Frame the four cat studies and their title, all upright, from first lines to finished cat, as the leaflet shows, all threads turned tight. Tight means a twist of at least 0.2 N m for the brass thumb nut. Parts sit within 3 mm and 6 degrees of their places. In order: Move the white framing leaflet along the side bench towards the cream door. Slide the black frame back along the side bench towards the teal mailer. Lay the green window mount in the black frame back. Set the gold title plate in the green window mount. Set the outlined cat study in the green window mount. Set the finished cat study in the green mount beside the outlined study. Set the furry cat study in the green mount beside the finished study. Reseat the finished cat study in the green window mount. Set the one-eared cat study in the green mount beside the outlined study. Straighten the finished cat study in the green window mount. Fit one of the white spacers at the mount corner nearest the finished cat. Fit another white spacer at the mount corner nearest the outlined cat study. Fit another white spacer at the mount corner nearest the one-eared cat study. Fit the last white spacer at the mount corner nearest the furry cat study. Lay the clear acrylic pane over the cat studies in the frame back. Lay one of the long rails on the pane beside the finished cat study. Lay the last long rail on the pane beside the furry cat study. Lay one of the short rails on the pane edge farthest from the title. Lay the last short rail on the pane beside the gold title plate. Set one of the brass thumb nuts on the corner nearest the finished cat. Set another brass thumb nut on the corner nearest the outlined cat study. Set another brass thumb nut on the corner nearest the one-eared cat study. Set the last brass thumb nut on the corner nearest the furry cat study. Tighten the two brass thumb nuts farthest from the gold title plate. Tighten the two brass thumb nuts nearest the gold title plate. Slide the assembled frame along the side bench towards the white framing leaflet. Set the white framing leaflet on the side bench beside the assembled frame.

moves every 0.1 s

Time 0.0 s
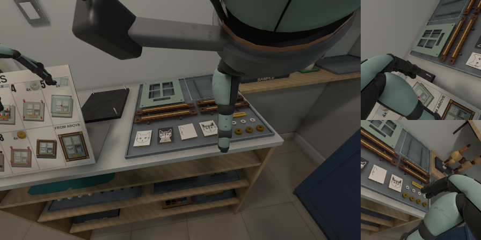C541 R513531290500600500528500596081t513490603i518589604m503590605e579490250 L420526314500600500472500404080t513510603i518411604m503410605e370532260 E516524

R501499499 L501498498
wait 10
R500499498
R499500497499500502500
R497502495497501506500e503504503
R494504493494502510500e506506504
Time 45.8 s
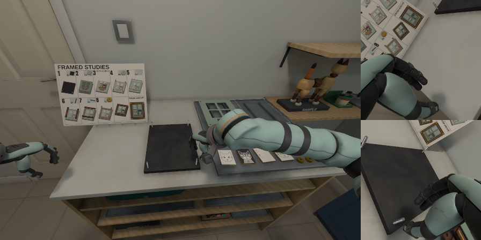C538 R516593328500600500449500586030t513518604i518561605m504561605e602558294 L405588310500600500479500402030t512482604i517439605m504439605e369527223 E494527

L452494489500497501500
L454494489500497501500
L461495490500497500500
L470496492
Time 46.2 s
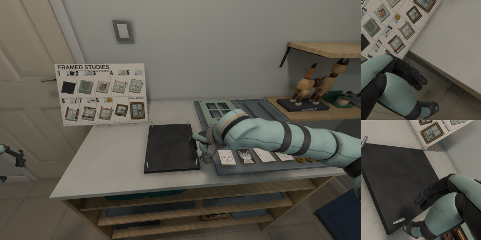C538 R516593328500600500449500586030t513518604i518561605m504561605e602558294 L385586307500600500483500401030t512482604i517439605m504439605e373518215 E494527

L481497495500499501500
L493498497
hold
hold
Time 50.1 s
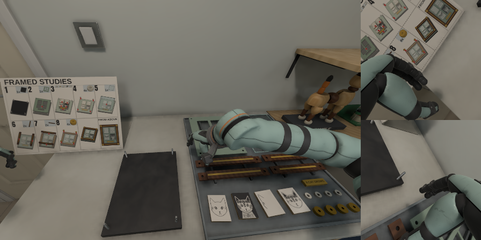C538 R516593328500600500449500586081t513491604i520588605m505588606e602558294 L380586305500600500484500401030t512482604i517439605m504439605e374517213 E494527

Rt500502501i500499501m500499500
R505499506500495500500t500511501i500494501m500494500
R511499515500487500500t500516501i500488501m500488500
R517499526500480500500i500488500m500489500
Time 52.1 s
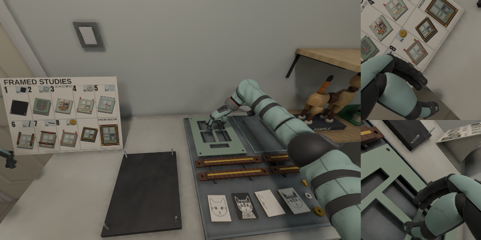C538 R542602370500600500400500491030t513518604i520560605m506561605e580562304 L380586305500600500484500401030t512482604i517439605m504439605e374517213 E494527

E496511
E487533
E479555
E477561
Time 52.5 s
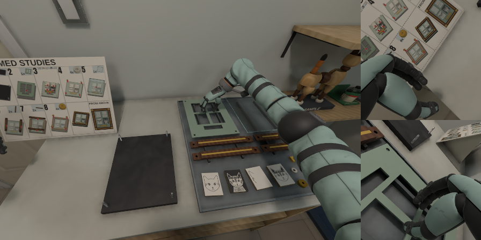C544 R536600373500600500401500487030t513518604i520560605m506561605e576560309 L377584301500600500488500401030t512482604i517439605m504439605e374515209 E492533

E483546
hold
hold
hold
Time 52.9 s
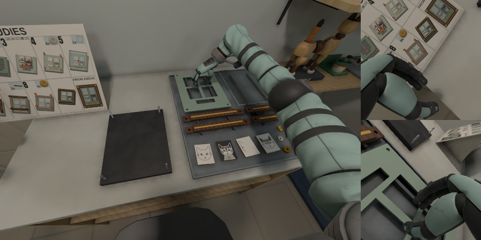C553 R528597377500600500402500481030t513518604i520560605m506561605e572558315 L373581297500600500494500400030t512482604i517439605m504439605e376512205 E488542

hold
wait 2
R501504498
R501510498
R501512498
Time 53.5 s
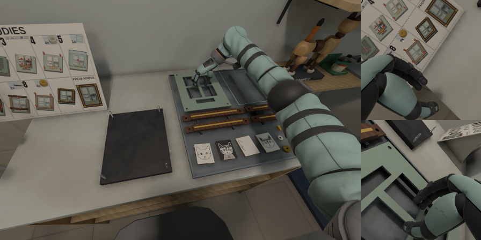C553 R528599377500600500402500481030t513518604i520560605m506561605e571559315 L373581297500600500494500400030t512482604i517439605m504439605e376512205 E488542

R501511498
R501509498
R501506498
hold
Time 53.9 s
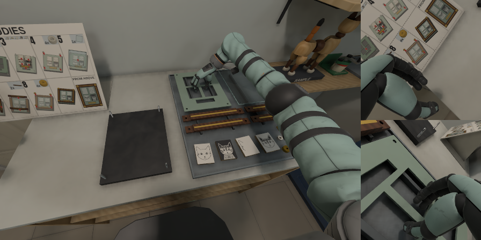C553 R528604377500600500402500481030t513518604i520560605m506561605e571561315 L373581297500600500494500400030t512482604i517439605m504439605e376512204 E488542

hold
R501499499
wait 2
Rt500502500i500498500m500498500
Rt500505500i500496500m500496500
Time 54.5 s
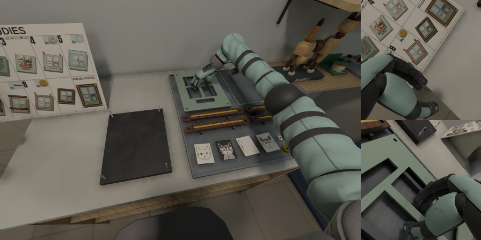C553 R528605377500600500402500481029t513518604i520560605m506560605e571561315 L373581297500600500494500400030t512482604i517439605m504439605e376512204 E488542

Rm500495500
Rt500504500i500496500m500495500
Rt500504500i500496500m500495500
Ri500496500m500495500
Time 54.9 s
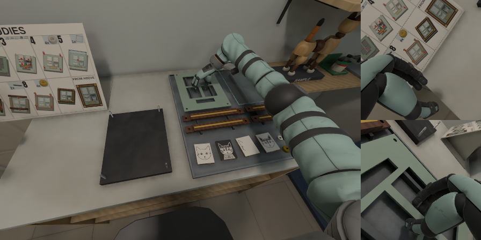C553 R528605377500600500402500481019t513523604i520555605m506554605e571561315 L373581297500600500494500400030t512482604i517439605m504439605e376512205 E488542

Rt500503500i500496500m500495500
Rt500504500i500496500m500495500
Rt500504500i500496500m500495500
Rt500502500i500496500m500501500
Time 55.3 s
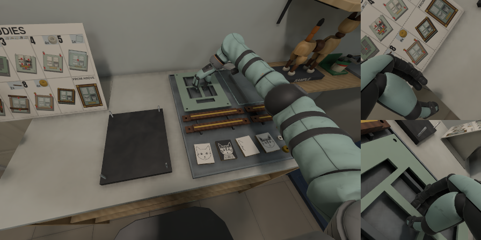C553 R528605377500600500402500481012t513526604i520551605m506550605e571561315 L373581297500600500494500400030t512482604i517439605m504439605e376512205 E488542

Rt500499500i500495500
Rt500504499i500499500m500497499
Rt501510497i499497498m499494498
Rt501516495i498495497m499491497
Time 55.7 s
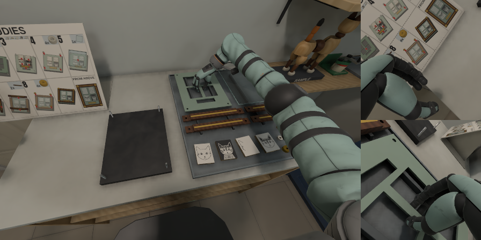C553 R528605377500600500402500481010t513526605i520549605m506549605e571561315 L373581297500600500494500400030t512482604i517439605m504439605e376512205 E488542

Rt501516495i498494498
Ri499494498
hold
hold
Rt503515495
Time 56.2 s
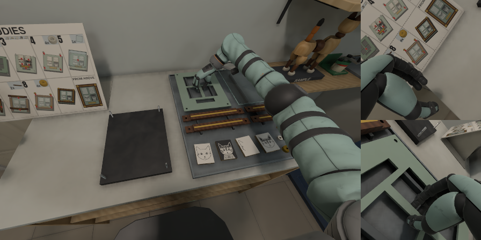C553 R528605377500600500402500481009t513528604i520549605m505549605e571561315 L373581297500600500494500400030t512482604i517439605m504439605e376512205 E488542

hold
hold
Rt502515495
Rt501515495
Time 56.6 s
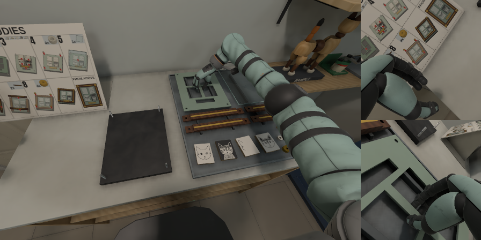C553 R528605377500600500402500481009t513528604i520549605m505549605e571561315 L373581297500600500494500400030t512482604i517439605m504439605e376512205 E488542

hold
hold
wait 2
R501487498
R500475498
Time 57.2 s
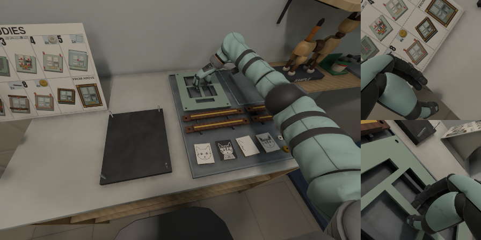C553 R528603377500600500402500481009t513528604i520549605m505549605e571560315 L373581297500600500494500400030t512482604i517439605m504439605e376512204 E488542

R500468498
R498466496
R491471488
R483478478
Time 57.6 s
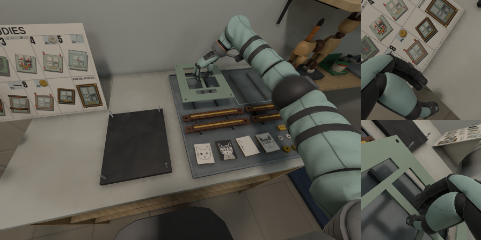C553 R526590375500600500402500481009t513528604i520549605m505549605e574556315 L373581297500600500494500400030t512482604i517439605m504439605e376512204 E488542

R478488471
R474495468
R472499467
R472499467
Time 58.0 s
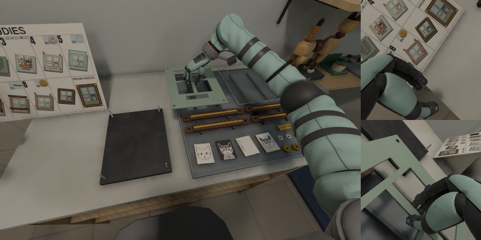C553 R514587362501600500402501482009t513528604i520549605m505549605e580558313 L373581297500600500494500400030t512482604i517439605m504439605e375512205 E488542

R472499467
R471499467
R471499467
R472499467
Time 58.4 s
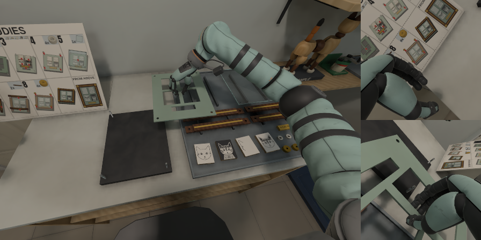C553 R503587350501600500402501482009t513528604i520549605m505549605e580561313 L373581297500600500494500400030t512482604i517439605m504439605e376512205 E488542

R473498467
R472498467
R472499467
R473498468500501501500
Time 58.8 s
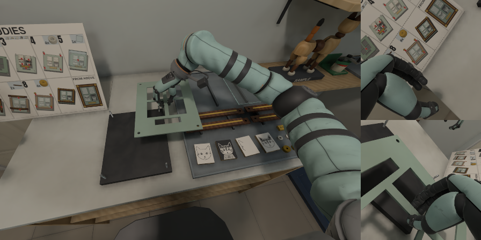C553 R489587335501600500402501482009t513528604i520549605m505549605e576562314 L373581297500600500494500400030t512482604i517439605m504439605e376512205 E488542

R473498467
R473498467
R473498468
R473498468
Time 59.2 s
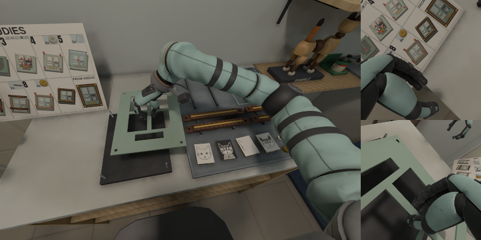C553 R476587321500600500402500483009t513528604i520549605m505549605e568562315 L373581297500600500494500400030t512482604i517439605m504439605e376512205 E488542

R474502469
R477507473
R487513483
R496518493
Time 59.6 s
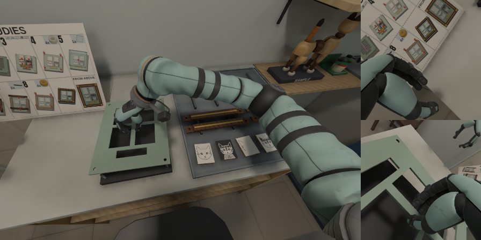C553 R466591310500600500402500482009t513528604i520549605m505549605e560564316 L373581297500600500494500400030t512482604i517439605m504439605e376512205 E488542

R501512498
hold
hold
hold
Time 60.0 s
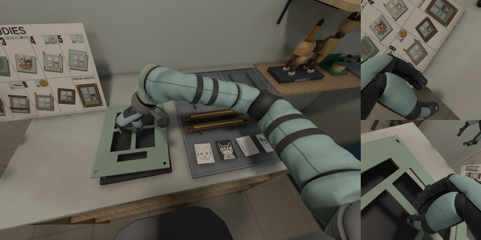C553 R466595310500600500402500482009t513528604i520549605m505549605e560566315 L373581297500600500494500400030t512482604i517439605m504439605e376512205 E488542

R500499499501498501500
R501500499501497501500
R501501500501497501500
R501501500502498501500
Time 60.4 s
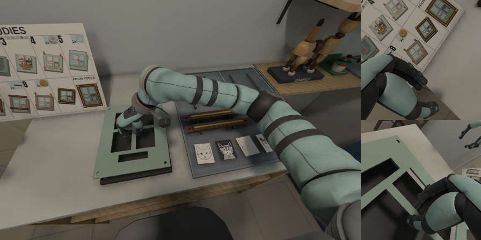C553 R466595310499600502402499479009t513528604i520549605m505549605e560567315 L373581297500600500494500400030t512482604i517439605m504439605e376512205 E488542

R501503499501498501500
R501504499
R501505499
R502504499
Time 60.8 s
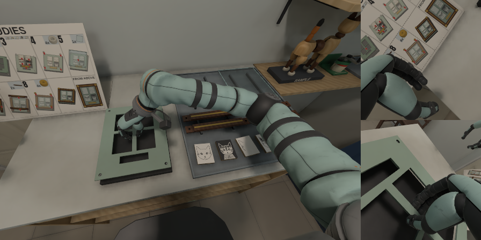C553 R466598310498600502403498477009t513528604i520549605m505549605e560569314 L373581297500600500494500400030t512482604i517439605m504439605e376512205 E488542

hold
R501499499
hold
hold
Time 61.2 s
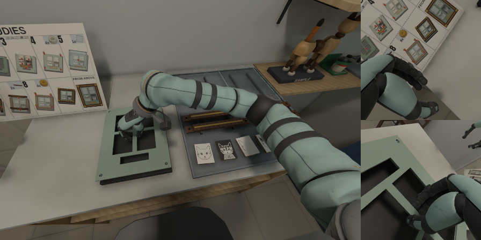C553 R466599310498600502403498477009t513528604i520549605m505549605e560569314 L373581297500600500494500400030t512482604i517439605m504439605e376512205 E488542

R501505499
R501511499
R501512499
R501510499
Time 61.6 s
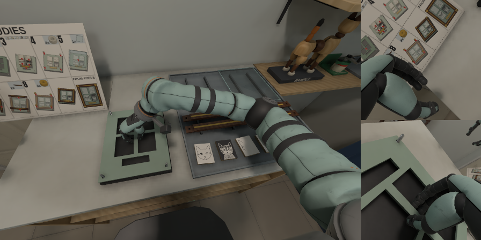C553 R466603310498600502403498477009t513528604i520549605m505549605e560572313 L373581297500600500494500400030t512482604i517439605m504439605e376512205 E488542

R501505498
hold
R501499499
hold
Rt502511497i499495499m500494498
R501499499500499501500t500504499i500498499m500498499
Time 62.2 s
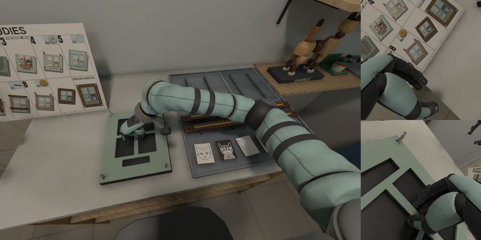C553 R466604310498600502403499477009t513528604i520550605m505549606e560573313 L373581297500600500494500400030t512482604i517439605m504439605e376512205 E488542

R501499499500498501500t500499500i500501500m500501500
R501499499500498500500t500499500
R501499500500498500500t500498500i500502500m500502500
R501499500500498500500t500497500i500502500m500502500
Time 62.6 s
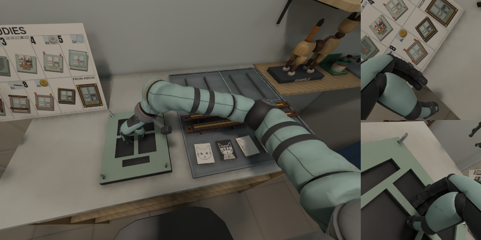C553 R466604310498600502403498474012t513527604i520551605m505550606e560573313 L373581297500600500494500400030t512482604i517439605m504439605e376512205 E488542

R501497499t499494500i500506500m500507500
R501490499501501500500t499490500i500507500m500509500
R501482499501504500500t499493500i500506500
R501474499500504500500t500497500
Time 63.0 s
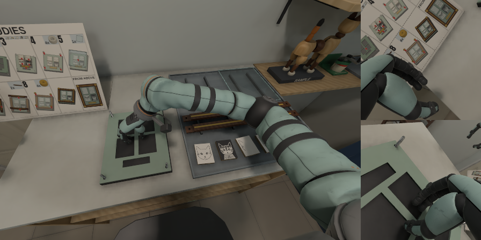C553 R466602310498600503403499475025t513520605i520557605m505557606e560571314 L373581297500600500494500400030t512482604i517439605m504439605e376512205 E488542

R501468499m500501499
R501471499t500501500
R501479499
R501488500
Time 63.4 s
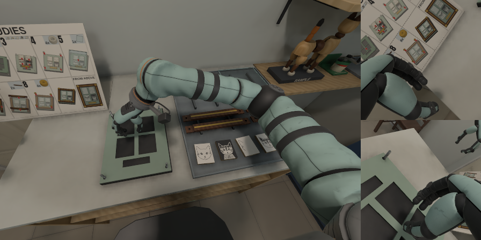C553 R466590310498600503403499478028t513519604i520559605m505559605e559563316 L373581297500600500494500400030t512482604i517439605m504439605e376512205 E488542

hold
R502498499
hold
hold
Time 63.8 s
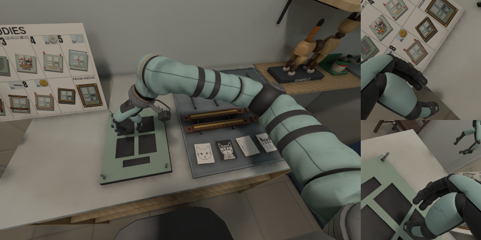C553 R466589310498600502403499478028t513519604i520559605m505560605e560562316 L373581297500600500494500400030t512482604i517439605m504439605e376512205 E488542

R501495499 L501494499
R501489499e501487497 L501488498e498494500
R501483499501500501500e502477495 L501482498e496489499
R501478498e502472493 L501477497501500500500e495487498
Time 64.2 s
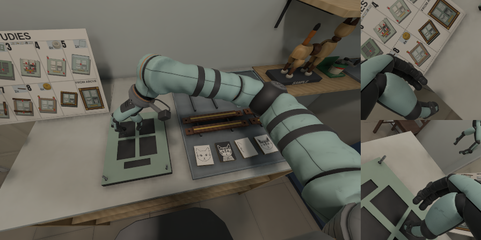C552 R465588312497600503403498477028t513519604i520559605m505560605e560560317 L373581298500600500494500400030t512482604i517439605m504439605e375513205 E488542

R502475497e501471493 L502475497e495487498
R501472499e500469493 L501473499e495486499
R501475500e499472493 L501475500e495487499
R501478500e499476493 L501477500e495489499
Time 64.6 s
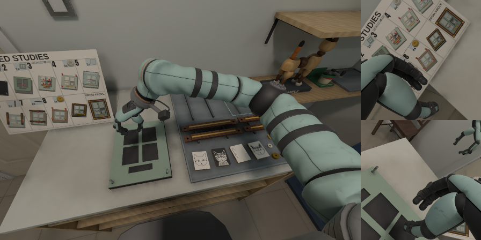C549 R464589317497600503403498477028t513519604i520559605m505560605e559558320 L371581304500600501494501400030t512482604i517439605m504439605e373517210 E488542

R501479500e499477493 L501478500e495489499
R502479499e499476493 L501478499e496488500
R502478499e499476494 L501478499e496488499
R501478499e499477494 L502478499e496489500
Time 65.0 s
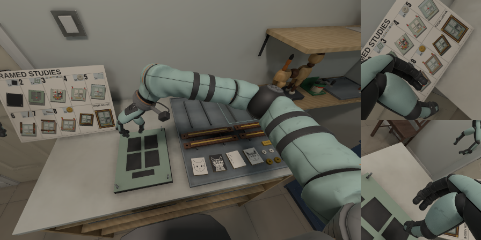C548 R463590322497600503403498477028t513519604i520559605m505560605e558557322 L370582308500600500494500400030t512482604i517439605m504439605e371521213 E488542

R501479499e498478494 L501478499e496489500
R501479500e498478494 L501478500e496489500
R501478499e498477495 L501478500e497488500
R501479499e498479495 L501478499e497488500
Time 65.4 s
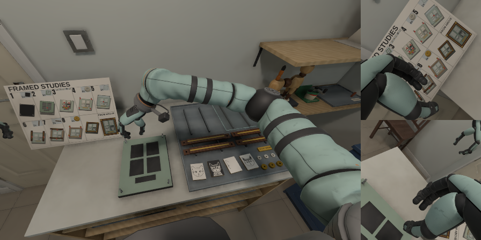C545 R462591326497600503403498477028t513519604i520559605m505560605e557558324 L369583313500600500494501400030t512482604i517439605m504439605e368527217 E488542

R502479500e498479495 L502479499e497488501
R502477500e499477496 L502478499e497486501
R501479499e498478496 L502478499e498487501
R501481499e498481496 L501480499e498488501
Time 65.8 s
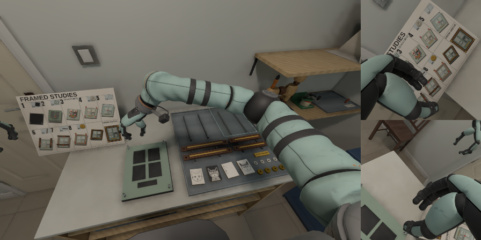C544 R461592329497600503403498477028t513519604i520559605m505560605e556558325 L369585316500600500494500400030t512482604i517439605m504439605e367530220 E488542

R502483499499500500500e498483496 L501483500e498489502
R502488499e498486497 L501488500e498491503
R501494500 L501494499499500501500
R501498500
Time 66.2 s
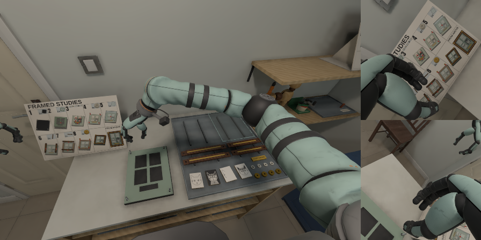C543 R461595331497600502403498477028t513519604i520559605m505560605e556560326 L368588318500600500494500400030t512482604i517439605m504439605e366533222 E488542

L502498500500500500500
L501496500
hold
Rt500499500i500501500m500501500
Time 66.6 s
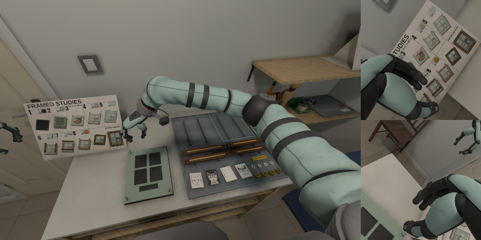C543 R461595331497600502403498477028t513519604i520559605m505560605e556560325 L368587318500600500494500400030t512482604i517439605m504439605e366533222 E488542

R510500499t500493500i500507500m500507500
R521504501t500488500i500513500m500512500
R534509504t500484500i500517500m500516500
R545512506t500482500i500518500m500518500
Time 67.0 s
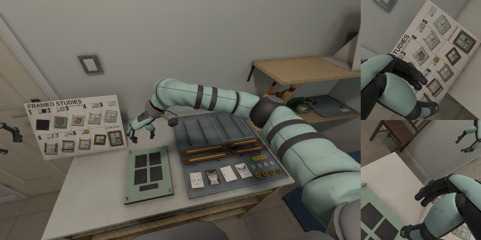C543 R467597332497600502403498477044t512511605i520568606m505568605e564562325 L369587318500600500494500400030t512482604i517439605m504439605e366533222 E488542

R550514506t500482499i500517499m500518500
R551515506500500499500t500486498i500512498m500514500
R551515506
R551514506499501499500m500503500
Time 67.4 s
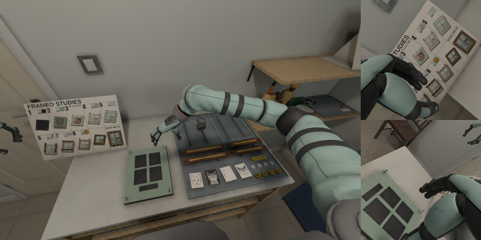C543 R491604335497600502403498477081t512491603i520588604m505589605e583566319 L368587318500600500494500400030t512482604i517439605m504439605e366533222 E488542

R551515506
R551515506
R551515506
R552515506500500499500
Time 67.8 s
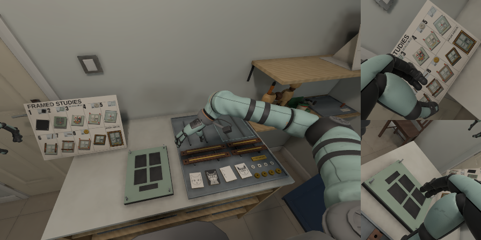C543 R513611338498600502402498478081t512490603i520589604m505590605e600568309 L368587318500600500494500400030t512482604i517439605m504439605e366533222 E488542

R551515506
R551515506500501499500
R551515506
R550515506
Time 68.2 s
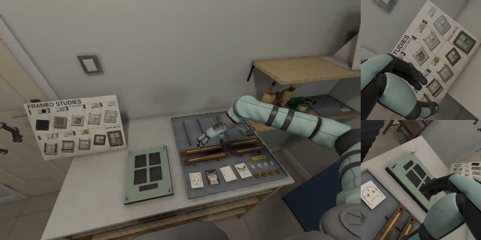C543 R535619340498600502402499479081t512489603i520589604m505590605e611567299 L368587318500600500494500400030t512482604i517439605m504439605e366533222 E488542

R550515506
R550515506499501499500
R550515506
R551515506
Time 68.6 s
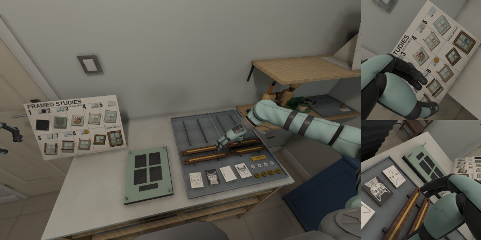C543 R554625343499600501402499480081t512489603i520589604m505590605e618567291 L368587318500600500494500400030t512482604i517439605m504439605e365533222 E488542

R551515506
R550515506
R549515506
R549514506500501498500
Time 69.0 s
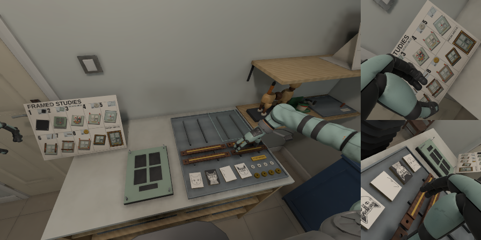C543 R577632346498600501402499480081t512489603i520589604m505590605e620568287 L368587318500600500494500400030t512482604i517439605m504439605e365533222 E488542

R550515506
R550515506
R542519506
R532525505
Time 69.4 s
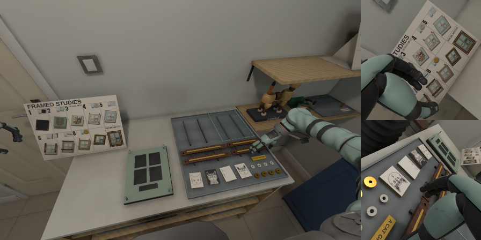C543 R600641349499600500402499481081t512489603i520589604m505590605e617573289 L368587318500600500494500400030t512482604i517439605m504439605e365533222 E488542

R518527502
R506525500
R500517499
hold
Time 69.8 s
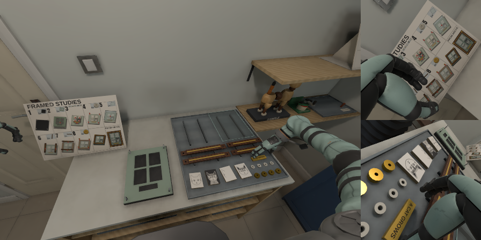C543 R605651349499600500402499481081t512489603i520589604m505590605e611580292 L368587318500600500494500400030t512482604i517439605m504439605e365533222 E488542

hold
hold
hold
R500499500
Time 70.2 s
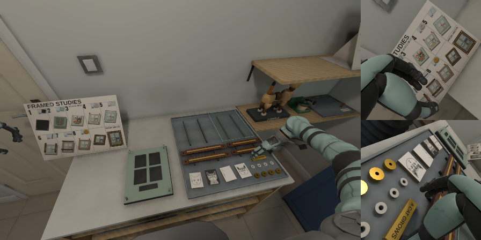C543 R605652349500600500402500481081t512489603i520589604m505590605e611580292 L368587318500600500494500400030t512482604i517439605m504439605e365533222 E488542

hold
R499498500
hold
hold
